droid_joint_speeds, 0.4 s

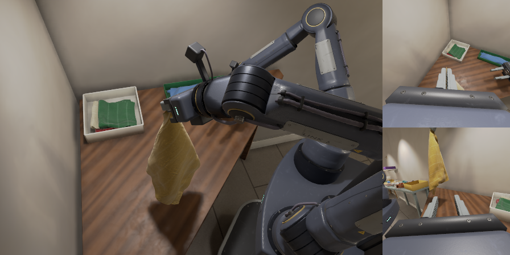R joints 37 46 24 104 58 67 -143, 468 -100 190, 13 99 0, 99 -13 0, 40. L joints -115 31 -123 101 27 47 -41, 462 179 452, 75 -13 -64, -31 -93 -18, 2. Torso joints 460. Base. Camera 233 518 889, 28 -56 -78, -87 -49 4

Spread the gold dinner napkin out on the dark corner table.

[0.00, 0.00, 0.00, 0.00, 0.00, 0.00, 0.00, 0.63, 0.00, 0.00, 0.00, 0.00, 0.00, 0.00, 0.00, 0.95, 0.000, 0.000, 0.000, 0.000]
